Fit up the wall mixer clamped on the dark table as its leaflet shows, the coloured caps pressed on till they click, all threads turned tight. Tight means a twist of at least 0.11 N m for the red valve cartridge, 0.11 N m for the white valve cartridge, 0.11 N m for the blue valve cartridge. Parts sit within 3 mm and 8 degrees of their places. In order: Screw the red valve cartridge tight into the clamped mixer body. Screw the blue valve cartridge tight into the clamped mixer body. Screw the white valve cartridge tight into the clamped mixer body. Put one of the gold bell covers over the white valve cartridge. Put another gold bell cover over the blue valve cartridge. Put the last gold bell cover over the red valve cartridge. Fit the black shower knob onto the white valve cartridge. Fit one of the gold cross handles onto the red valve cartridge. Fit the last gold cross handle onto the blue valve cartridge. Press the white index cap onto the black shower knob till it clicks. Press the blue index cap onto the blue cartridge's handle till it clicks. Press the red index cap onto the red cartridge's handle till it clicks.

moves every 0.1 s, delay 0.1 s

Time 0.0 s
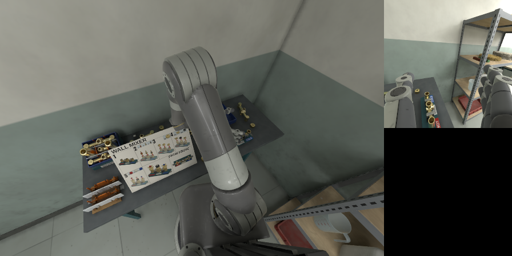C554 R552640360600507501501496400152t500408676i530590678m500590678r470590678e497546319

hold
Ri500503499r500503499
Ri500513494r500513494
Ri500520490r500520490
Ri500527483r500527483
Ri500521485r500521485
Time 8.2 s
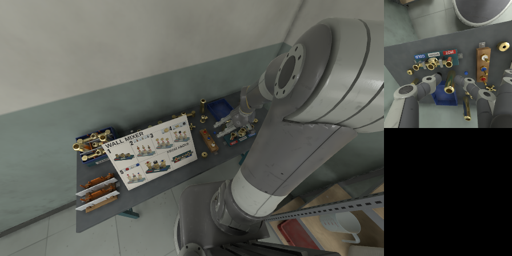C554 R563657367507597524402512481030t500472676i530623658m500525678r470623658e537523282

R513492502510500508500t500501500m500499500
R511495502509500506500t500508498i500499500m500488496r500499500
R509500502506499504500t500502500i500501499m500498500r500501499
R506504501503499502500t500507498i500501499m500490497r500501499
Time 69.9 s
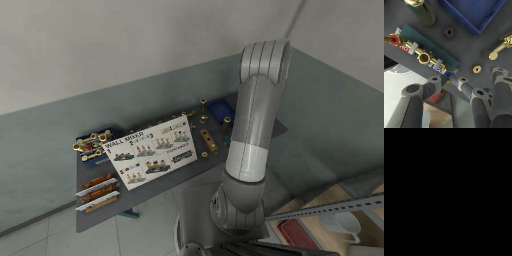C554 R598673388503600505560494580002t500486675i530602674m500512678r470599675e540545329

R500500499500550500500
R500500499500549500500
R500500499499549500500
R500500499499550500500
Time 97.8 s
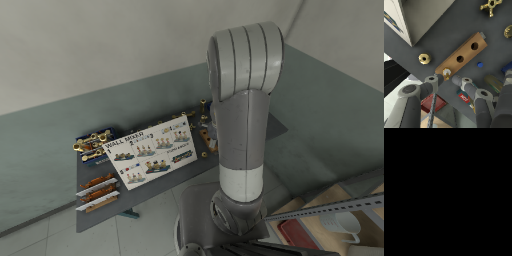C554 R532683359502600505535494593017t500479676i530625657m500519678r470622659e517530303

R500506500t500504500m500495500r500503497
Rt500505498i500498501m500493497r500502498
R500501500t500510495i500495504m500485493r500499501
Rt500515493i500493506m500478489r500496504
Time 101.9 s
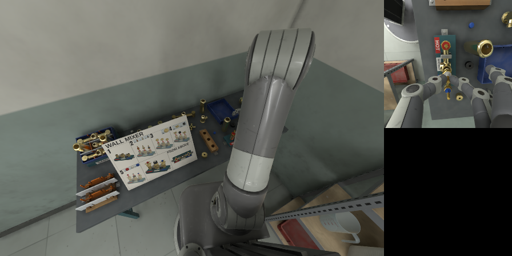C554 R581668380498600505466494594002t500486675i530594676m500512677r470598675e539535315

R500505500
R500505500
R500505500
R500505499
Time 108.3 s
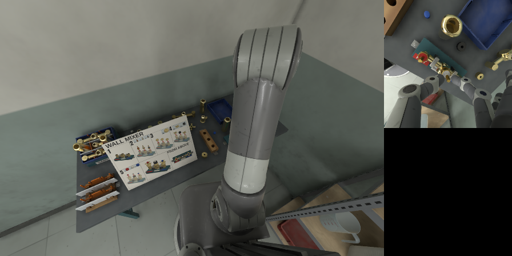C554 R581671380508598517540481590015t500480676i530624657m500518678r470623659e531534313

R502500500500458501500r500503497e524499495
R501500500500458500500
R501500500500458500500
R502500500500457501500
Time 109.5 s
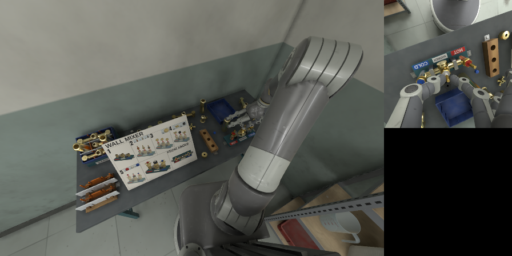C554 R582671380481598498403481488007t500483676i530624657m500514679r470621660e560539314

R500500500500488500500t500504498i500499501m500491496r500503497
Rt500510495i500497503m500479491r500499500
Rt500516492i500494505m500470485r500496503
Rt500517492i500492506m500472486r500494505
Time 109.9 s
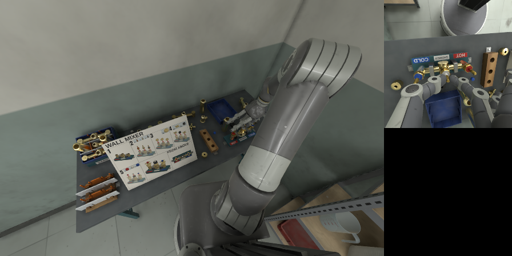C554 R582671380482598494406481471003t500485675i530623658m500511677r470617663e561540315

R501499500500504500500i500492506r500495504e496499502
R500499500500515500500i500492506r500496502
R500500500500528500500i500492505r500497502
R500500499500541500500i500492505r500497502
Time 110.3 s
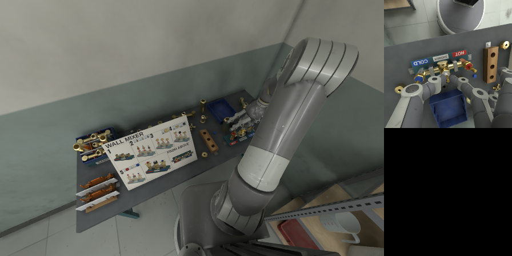C554 R582671380481598497403481487003t500485675i530613666m500511677r470609669e560540315

R500500499500548500500i500492505r500494503
R500499498500550500500i500493504r500496502
R500500498500550500500i500493504r500497502
R500500499500549500500i500493504r500495503
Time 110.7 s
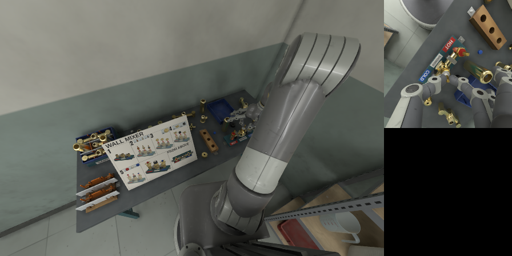C554 R582671380484598511419481555003t500485675i530603671m500511677r470604672e555536312

R499499499500548500500
R499499499500546500500i500494503r500498501
R499500499500544500500r500499500
R499500499500543500500
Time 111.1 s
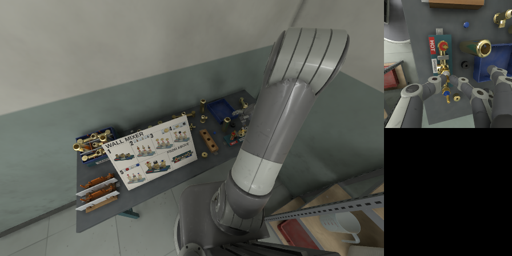C554 R581671380495598518476481595003t500485675i530596675m500511677r470601674e546533310

R499500499500543500500e472500505
R499500499499542500500r500497501
R499500499499542500500
R499500499500542500500r500496501
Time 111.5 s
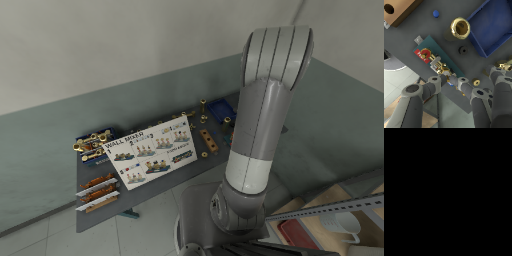C554 R581671380507598517539481590003t500485675i530595676m500511677r470598675e535533312

R499500499500544500500
R499500500499546500500
R499500500499548500500
R499500500499549499500e458526523
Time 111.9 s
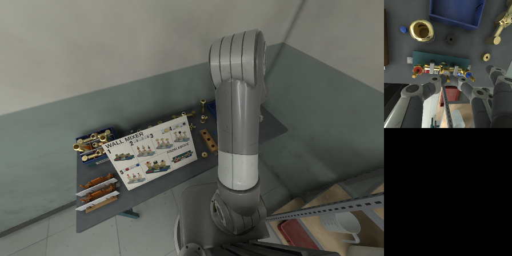C554 R581671380516598509588482545003t500485675i530595676m500511677r470595676e521538318

R499500500499550499500
R500500500499551500500
R500500500500551500500
R500500500500550500500
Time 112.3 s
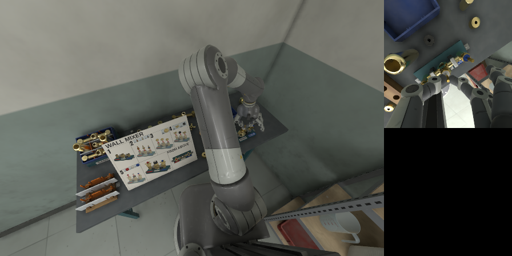C554 R581671381518598495594481471002t500485675i530595676m500511677r470595676e505550328

R500500500499550500500
R501500500499551500500
R501500500500551500500
R501500500500549501500
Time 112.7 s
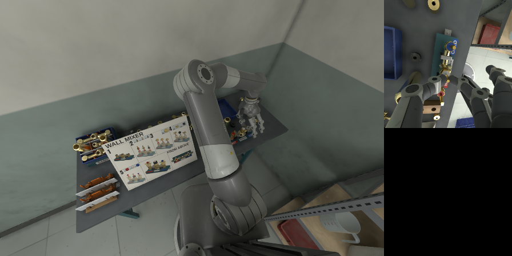C554 R581671381509598483546481413002t500485675i530595676m500511677r470595676e500564339

R501500500500541501500
R500500500500531500500t500514494m500478490
R500500500500519500500t500505498m500491497
R500500500500510500500t500499500m500501500
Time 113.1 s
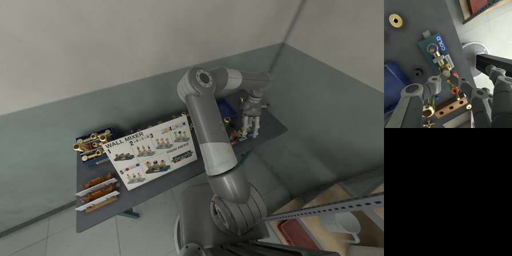C554 R582671381499598481491481402003t500485675i530595676m500512678r470595676e502573345

Rt500498500m500502500
Rt500497500m500502500
Rt500497500m500502500
Ri500502499m500502499r500502499
R500500499500499500500t500499500i500505498m500503500r500505498
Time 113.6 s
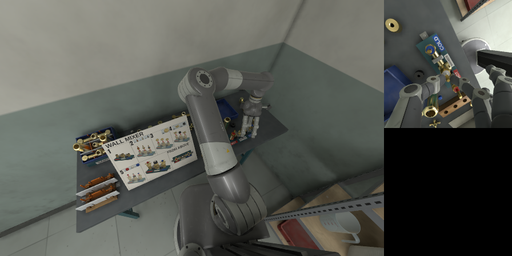C554 R582671381498598481486481403009t500482675i530595676m500515678r470595676e502574346

R500500499500489500500i500517491r500515492
R499500500500477500500t500499500i500520488r500517490e497493495
R499500500500464500500i500518488r500516490
R498499500500454500500i500513490m500501500r500512492
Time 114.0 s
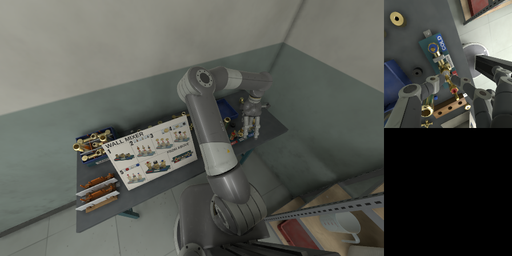C554 R581671381501598481503481402013t500481675i530609669m500517678r470608669e501572345

R498499499500450500500i500509493r500509493
R499499498500449500500r500508494
R499500499500449500500i500503497
R499500499500449499500
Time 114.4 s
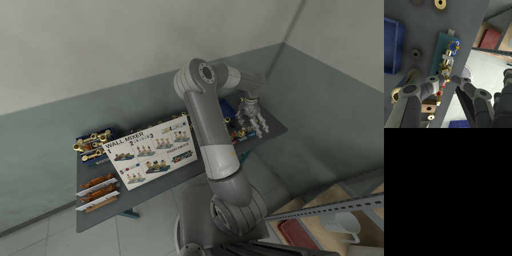C554 R581671381513598486569481431014t500480675i530623658m500518678r470621659e501561337

R499499498501449499500i500501499
R499499498501449500500
R501499498500450500500
R501500498500450500500r500500499
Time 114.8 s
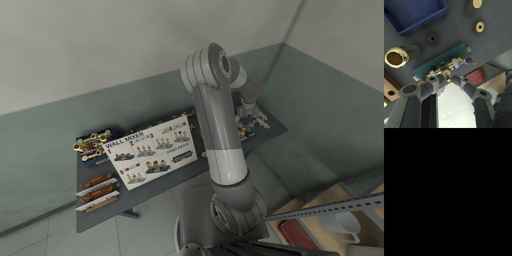C554 R581671380519598500598481501014t500480675i530625657m500518678r470624657e509546326

R501500499500451500500
R501499498500453500500r500502498
R501499499500456501500r500503497
R502499499500457501500r500503497
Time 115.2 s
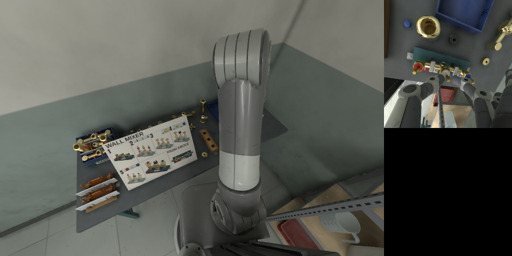C554 R581671380514598513570481568014t500480675i530625657m500518678r470621661e525536316

R502500499500458500500r500505496
R501500499501458500500e526497492
R501500500500458501500r500505496
R501500500500458501500
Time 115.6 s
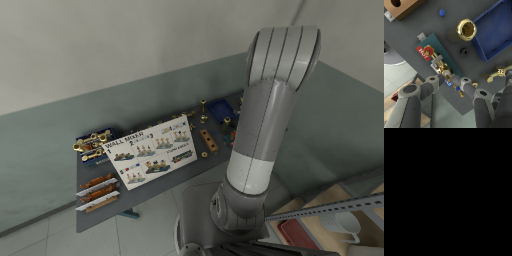C554 R581671380503598519513481597014t500480675i530625657m500518678r470623659e538533311

R502500500500457501500r500501499
R502500501500457501500
R501500501500455500500
R501500501500453500500
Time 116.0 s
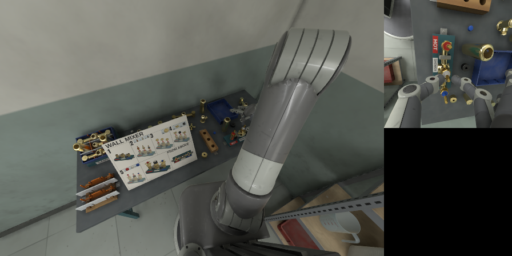C554 R582671380491598516451481585014t500480675i530625657m500518678r470625657e549534310

R501500501500451500500
R501500502500450500500t500504501m500495500
R501500502500449500500
R500500501500453501500t500504500m500495500
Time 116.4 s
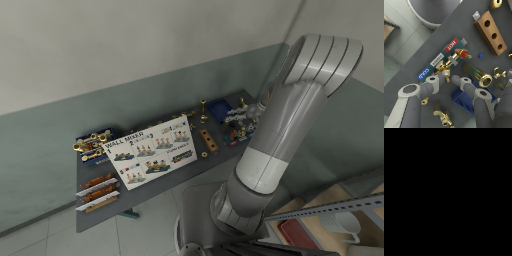C554 R582671380482598506406481528013t500481676i530625657m500517678r470625657e557537313

R500501501499462500500t500505500m500495500e506508509
R500501501500474500500t500502499m500497499
R499500501500488500500t500508496i500496504m500486493r500497503
Rt500515493i500493506m500476488r500493506
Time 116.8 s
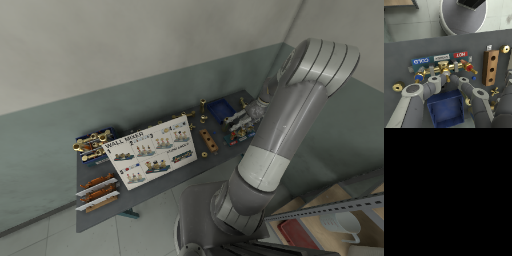C554 R582671380482598495406481471006t500484676i530625657m500514679r470625657e561541315

R500500500500500500500t500518491i500493506m500472485r500493506
Ri500492506m500473486r500492506
Rt500514494i500492506m500479489r500492506
Rt500508497i500492506m500487494r500492506
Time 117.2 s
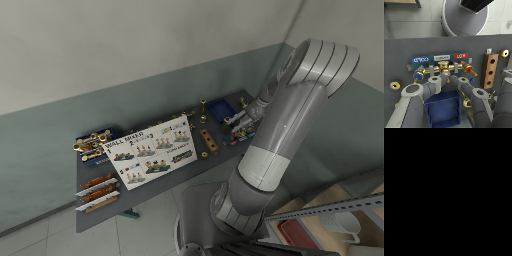C554 R582671380482598494407481469003t500486675i530617663m500512678r470617663e561541316

Rt500507498i500492505m500488495r500492505
R499498501i500492505r500492505
Rt500508497i500492505r500493504
Rt500509496i500492505m500486494r500492504
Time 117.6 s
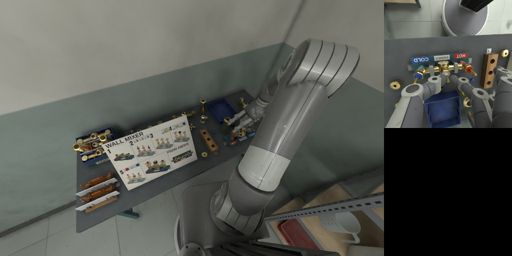C554 R582671380482598494407481469004t500485676i530607670m500512678r470607670e561541316

Rt500511495m500483492
Rt500513495m500480491r500494503
R499499500500501500500t500515493i500499500m500477488r500495502
R499499500500510500500t500517492m500474486
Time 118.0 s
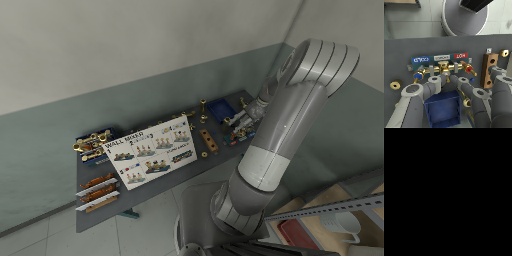C554 R582671380482598494407481469003t500485675i530599675m500512678r470599674e561541316

R500499500500521500500t500518492i500499500m500473486r500497501
R500499499500534500500i500497501
R499499499500545500500
R499499499500550500500
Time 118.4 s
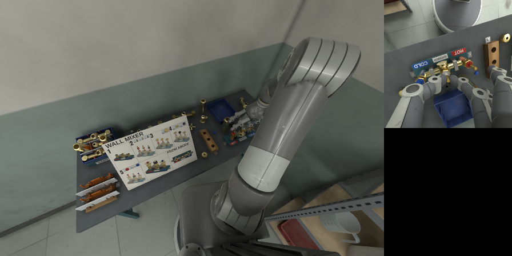C554 R582671380481598500402481499003t500486675i530597675m500512678r470595676e559539314

R499499499500550500500
R499499499500549500500
R499499499500549500500e478492495
R499499499500547500500
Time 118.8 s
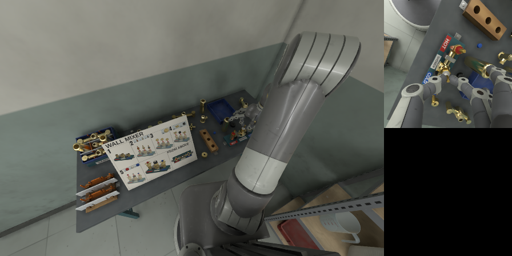C554 R582671380486598512429482568002t500486675i530596676m500512678r470595676e553535311

R498499499500545500500
R499499499500544500500
R499499500500543500500
R498499500500542500500
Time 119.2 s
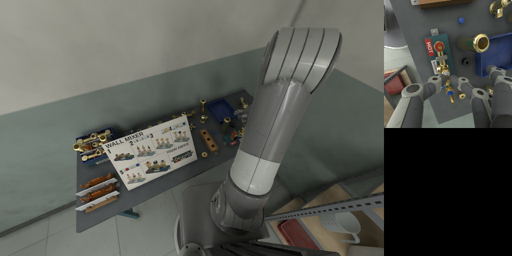C554 R581671380498598518490481598002t500486675i530596676m500512678r470595676e543533310

R498499500500542499500
R499499500500542499500
R499499500500543500500e465508513
R499499500500545500500
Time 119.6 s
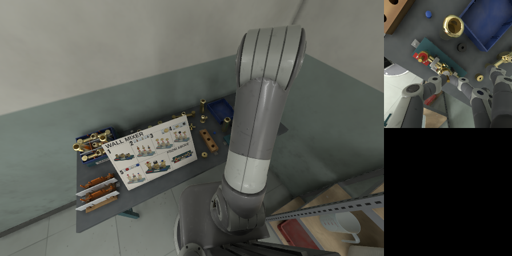C554 R581671380510598516551481584003t500486675i530596676m500512678r470595676e531534313

R499499500500546500500
R499499500500548500500
R499499501499550500500
R499499501499551499500
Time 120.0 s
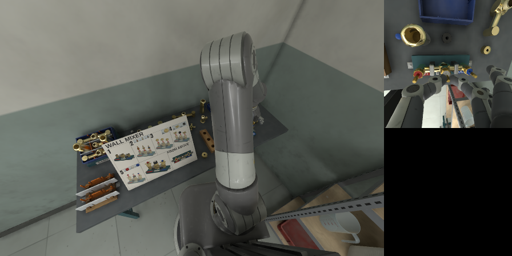C554 R581672380517598506594482530002t500486675i530596676m500512678r470595676e515541321

R499499501500551499500
R500499500500550500500
R500499500500550500500
R500499500499551500500
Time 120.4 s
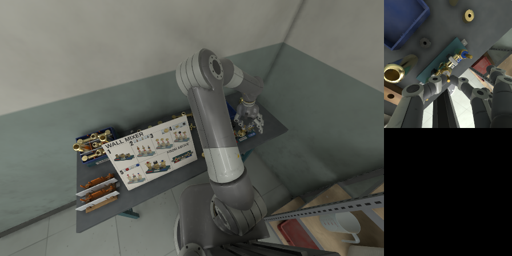C554 R581672381517598492587481455003t500486675i530596676m500512678r470595676e503555332

R500499500499550500500
R501500500500550500500
R500499499500546500500e502525517
R500499499500537501500
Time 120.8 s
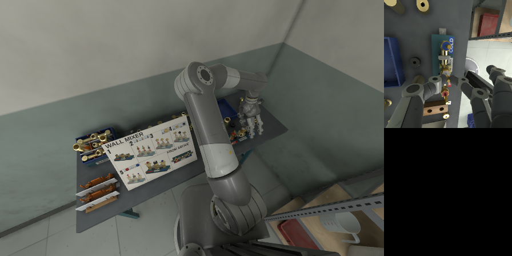C554 R581672381506598482531481407003t500486675i530596676m500512678r470595676e500568342

R500499499500526501500t500510496i500499500m500484493
R499499499500514500500t500501500i500499500m500498500
R499499500500506500500t500499500i500501500m500501500
Rt500498500i500501500m500502500
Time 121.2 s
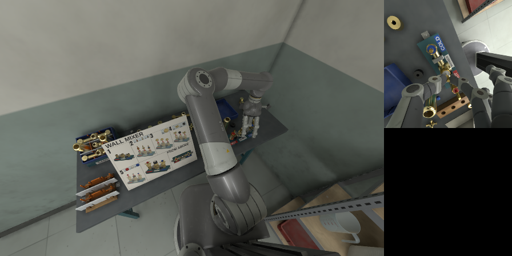C554 R581671381498598481490481402004t500485676i530595676m500513678r470595676e501574346

Rt500497499m500503499
Rt500497499m500503499
hold
Rt500498500i500512494m500502500r500512494
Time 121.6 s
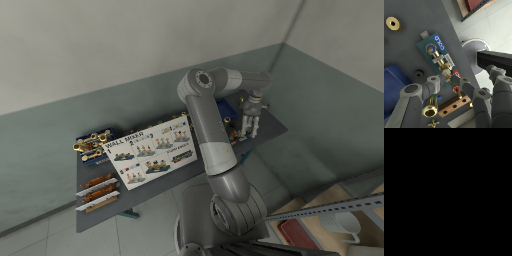C554 R581671381498598481488481403010t500482675i530596676m500516678r470595676e502574346

Ri500517490r500517491
R501501499i500518489r500517490
Ri500515489r500516489
Ri500512491r500513490
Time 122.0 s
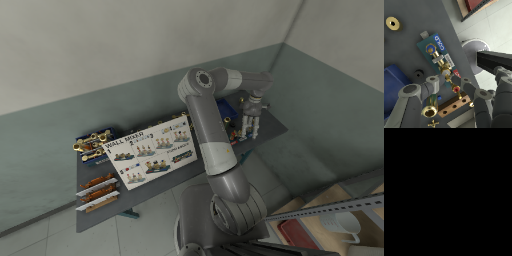C554 R581671381498598481488481403013t500481675i530611667m500518678r470610668e502574346

R500500499i500508493r500510492
hold
R500500500500499500500i500501499
R500500500500490500500
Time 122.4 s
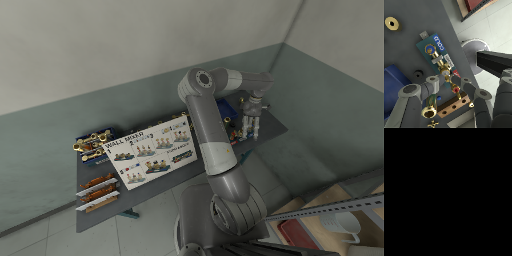C554 R581672381498598481488481403014t500481675i530621660m500518678r470623658e502574346

R499500500500478500500i500503497r500501499
R499499500500465500500i500504496
R499499500500456500500i500504496
R498500499500452500500i500503497
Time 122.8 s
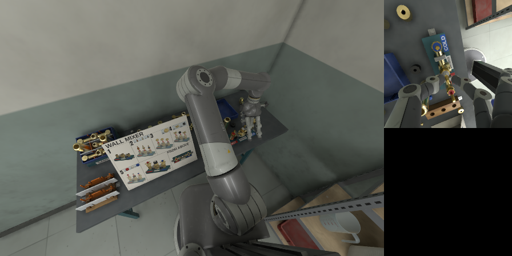C554 R582672381504598481520481404014t500481675i530620661m500518678r470624657e501570343

R498500498500451500500
R498499499500451500500
R499499499501452500500i500503497
R500500498501452500500i500503497
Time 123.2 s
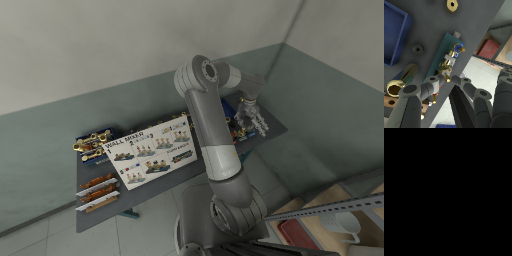C554 R581672381515598489581481444014t500481675i530619662m500518678r470624657e502558334

R500500498500452499500i500506494
R500499498500452499500i500507494
R500499498500451500500
R501500498500451501500i500505496
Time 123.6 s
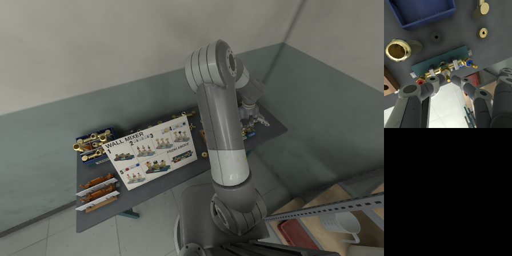C554 R581672380519598502597481514014t500481675i530619662m500518678r470625657e511544324

R501500499500452501500i500502498
R501499499501454500500i500501499
R501499499501457500500
R502499499500458500500e529494490
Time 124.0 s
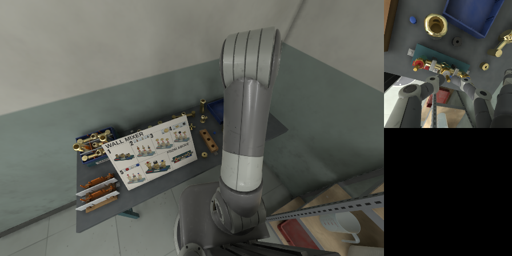C554 R581672380512598514562481576014t500481675i530624658m500518678r470625657e528535315

R502500500500458501500
R501500500500458501500
R502499499500458500500
R502500500500457500500
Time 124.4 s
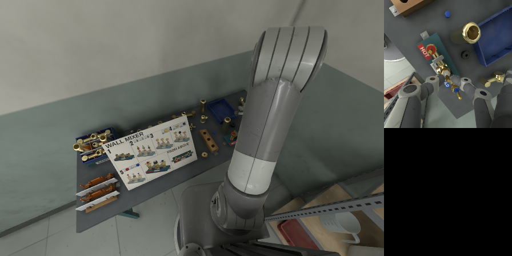C554 R581672380501598519503481598014t500481675i530624657m500518678r470625657e541533310

R501500501500456501500
R501500501500454501500
R502500501500453500500
R501501501500452500500t500502500m500497500
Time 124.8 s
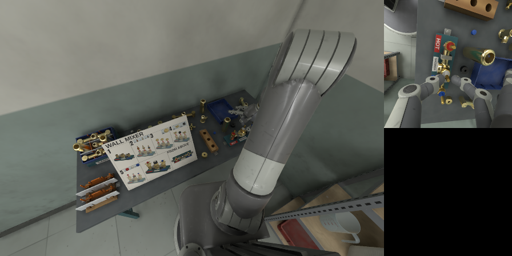C554 R582671380489598515440481578014t500481675i530624657m500518678r470625657e551534310

R501500501500451500500t500504500m500495500
R501500501500452501500e513510510
R500500501500460501500t500504501m500495500
R499501502500470500500t500504501m500500499
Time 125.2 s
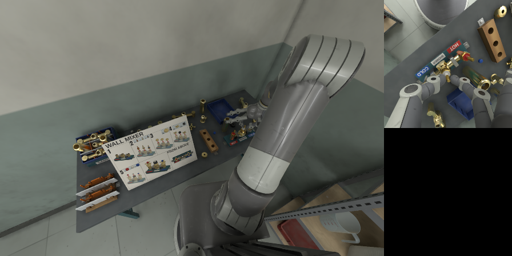C554 R582671380481598503403481517008t500483675i530624657m500515678r470625657e558538313

R500500501500483500500t500502499m500496498
Rt500508496i500496503m500485494r500496504
Rt500514492i500493506m500475488r500493506
Rt500517491i500493506m500472486r500493506
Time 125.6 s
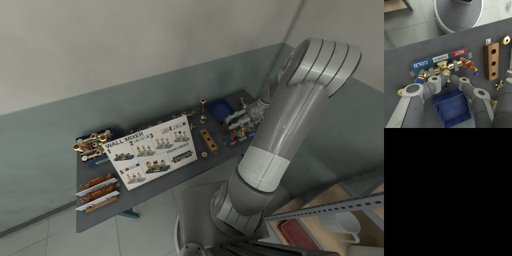C554 R582672380481598498403481487005t500485676i530623658m500513678r470624657e560540315

Rt500517492i500492506r500492506
Ri500492506r500492506
Ri500492506r500492506
R499498501i500492505r500492505
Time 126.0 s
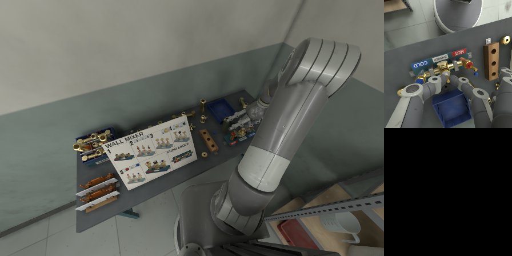C554 R582672380481598498403481488002t500486675i530614666m500512677r470614665e560540315

Ri500492505r500492505
Rr500492505
Ri500494503m500474487r500492505
hold
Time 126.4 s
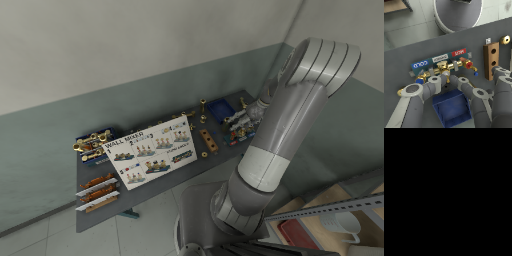C554 R582672380481598498403481488002t500486675i530605672m500511677r470605672e560540315

R500499501500505500500t500517492i500495502
R500499501500516500500i500495502
R499499500500529500500
R499499500500542500500i500496502
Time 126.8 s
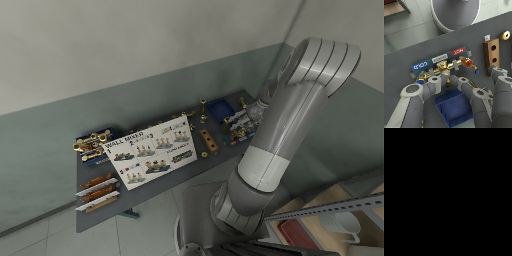C554 R582672380481598500402481499003t500486675i530598675m500512677r470599675e560539315

R499499499500549500500
R499499499500551500500
R499499500500550500500
R499499500500548500500
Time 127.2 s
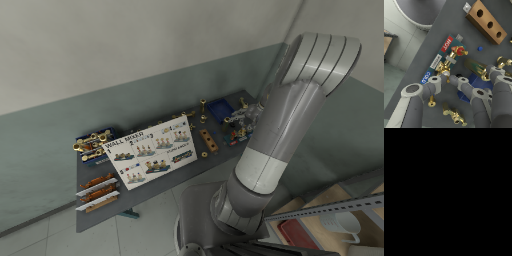C554 R582672380485598512424481563002t500486675i530594676m500511677r470599675e554536311

R499499500500546500500
R499499500500544499500
R499499500500542499500
R499499500500542500500e473500504
